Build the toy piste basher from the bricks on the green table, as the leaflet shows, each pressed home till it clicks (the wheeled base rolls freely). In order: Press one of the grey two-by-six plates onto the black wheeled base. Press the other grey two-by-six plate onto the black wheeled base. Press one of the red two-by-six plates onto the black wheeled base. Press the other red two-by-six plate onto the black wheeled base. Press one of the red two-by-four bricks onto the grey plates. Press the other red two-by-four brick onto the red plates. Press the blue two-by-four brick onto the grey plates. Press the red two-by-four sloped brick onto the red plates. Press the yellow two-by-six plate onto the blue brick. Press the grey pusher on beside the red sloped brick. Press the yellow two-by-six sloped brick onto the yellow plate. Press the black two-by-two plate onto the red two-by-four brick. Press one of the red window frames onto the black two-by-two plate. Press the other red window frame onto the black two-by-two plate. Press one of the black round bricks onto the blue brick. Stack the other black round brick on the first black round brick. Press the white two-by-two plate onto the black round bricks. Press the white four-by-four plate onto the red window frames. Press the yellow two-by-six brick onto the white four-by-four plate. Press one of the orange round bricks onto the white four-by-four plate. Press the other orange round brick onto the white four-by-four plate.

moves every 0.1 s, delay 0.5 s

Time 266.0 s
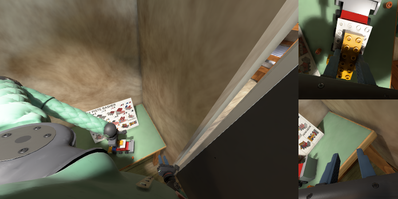C545 R523712308481539590589545499034e606670158 L437701328500600500505500400030e337571335 E525545

L500501499500500500510
L500501499500500500508
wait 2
L501492498
L501482498
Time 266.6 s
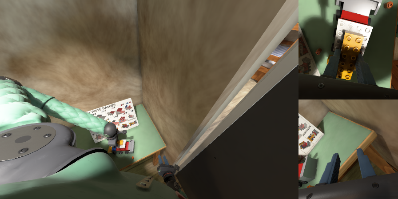C545 R523712308481539590589545499034e606670158 L437702328500600500505500400031e337571335 E525545

L501480499
hold
hold
L500499499
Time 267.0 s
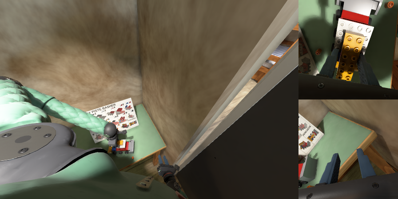C545 R523712308481539590589545499034e606670157 L437701328500600500505500400038e337571335 E525545

L500499499500500500476
hold
hold
hold
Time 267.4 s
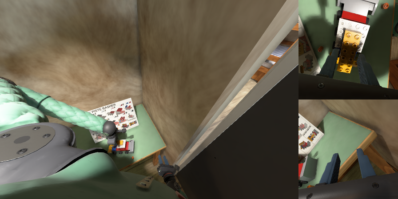C545 R524712308481539590589545499034e606670158 L437697328500600500505500400038e335569333 E525545

hold
hold
L501502499
L501507499
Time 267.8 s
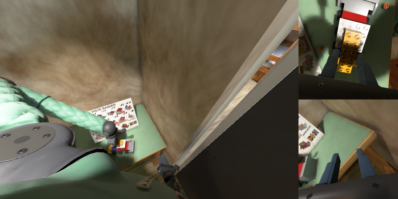C545 R523712308481539590589545499034e606670157 L437697328500600500505500400024e335569332 E525545

L500512499
L499515499
L499516499
L498516499
L498512499
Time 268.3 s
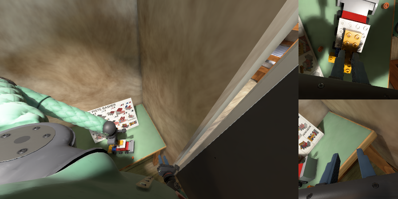C545 R524712308481539590589545499034e606670157 L437698328500600500505500400014e335570333 E525545

L497504499
L498501499
hold
L501500498
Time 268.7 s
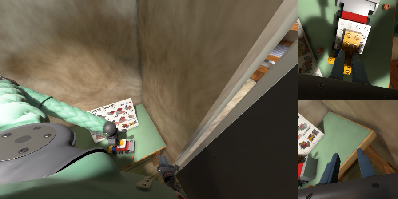C545 R523713309481539590589545499034e605670159 L437699329500600500505500400014e335570335 E525545

hold
hold
hold
hold
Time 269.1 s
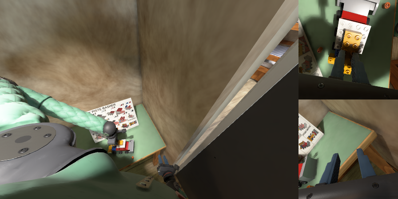C545 R523712309481539590589545499034e606670158 L437698328500600500505500400014e335570333 E525545

L500496499
L501491499
L505479499500497500500
L509471500500493500500
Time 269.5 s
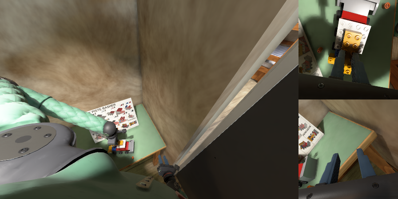C545 R523712308481539590589545499034e606670158 L437698328500600500505500400014e335570333 E525545

L516478499500482500500
L521491497500470501517
L525502492500465500500
L526508487500464500500
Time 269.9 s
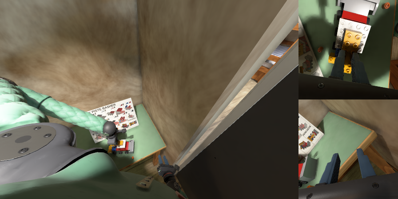C545 R523712308481539590589545499034e606670157 L437697328500600500505500400014e335569332 E525545

L527512481500463500500e525525527
L526514477500464500500
L526517474501464500500
L524521473501464500500
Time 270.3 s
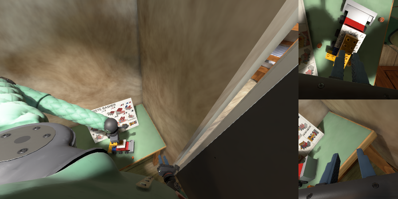C545 R524712308481539590589545499034e606670158 L443689328500600500530500405014e336570334 E525545

L522525476500464500500
L519529481500464500500e523537508
L516531486500465500500e520534504
L512531489500469500500e515530499
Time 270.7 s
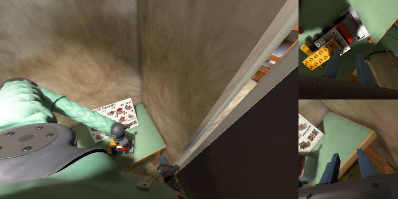C545 R523712308481539590589545499034e606670157 L454694321500600500574500433031e346580344 E525545

L508530493501478500500e511525497
L505528495501486500500e510520498
L503516498
L502505499500498499500
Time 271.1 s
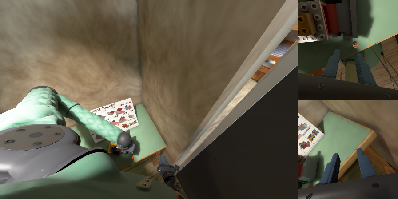C545 R523712308481539590589545499034e606670157 L463705312500600500598500479031e356597349 E525545

hold
hold
L500511499
L501522499
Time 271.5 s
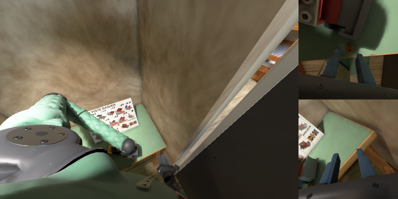C545 R523712308481539590589545499034e606670157 L466718309499600500599501513031e362608349 E525545

L501521499
L501512500
L500505499
L500501499500500500469
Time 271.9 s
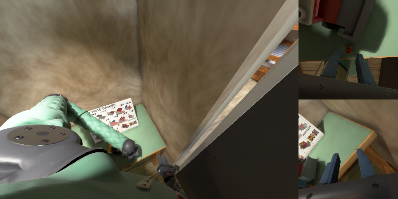C545 R523712308481539590589545499034e606670157 L467720309500600500599500515031e362610348 E525545

hold
L500499499
hold
hold
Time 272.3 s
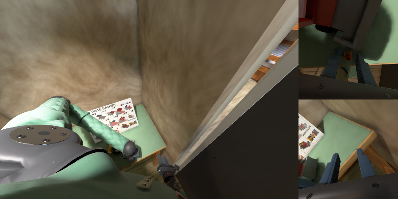C545 R523712308481539590589545499034e606670157 L467728309500600500599500515031e364613348 E525545

hold
hold
hold
L500497499
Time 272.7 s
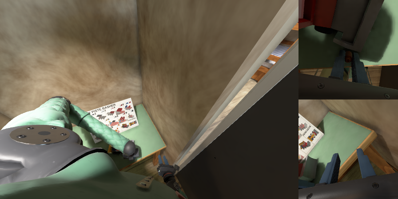C545 R523712308481539590589545499034e606670157 L467728309500600500599500515014e364613348 E525545

L500483500e497491503
L499467502500502500500e492482504
L495454507500507501500e486471504
L492449512500513501500e482464503
L487447519500520500500e477455500
L483451525500527500500e473451496
L479458531500532500500e471450490
L477468534500533500500
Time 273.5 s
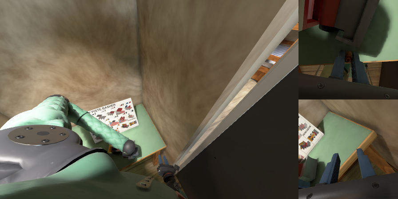C545 R523712308481539590589545499034e606670157 L466719310500600500599500512014e360606349 E525545

L478476534500533500500
L482486528500530500500
L487500520500523501500
L492511512500514501500
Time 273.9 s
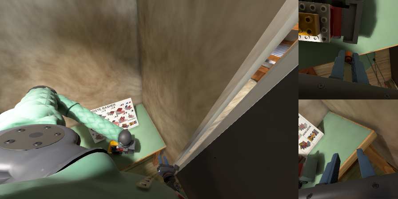C545 R523712308481539590589545499034e606670157 L460699319500600500598500481014e350587347 E525545

L497511505501507500500
hold
L500499498
hold
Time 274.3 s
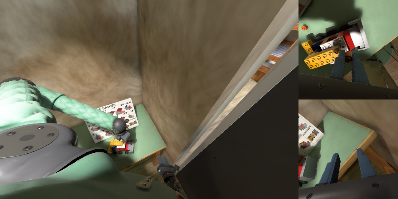C545 R523712308481539590589545499034e606670157 L452691332500600500580500440014e342576341 E525545

hold
hold
L500501499
L500504498
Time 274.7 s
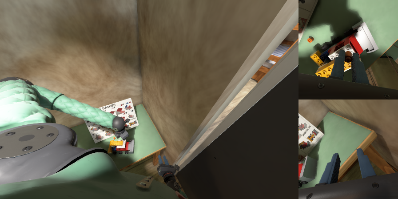C545 R523712308481539590589545499034e606670157 L450695334500600500574500433014e342576341 E525545

L500509498
L500513499
L500512499
L501509498
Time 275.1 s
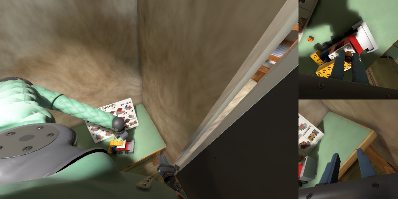C545 R523712308481539590589545499034e606670157 L450695334500600500574500433014e342576341 E525545

L501505499
L501502500
L501500500
L501500500
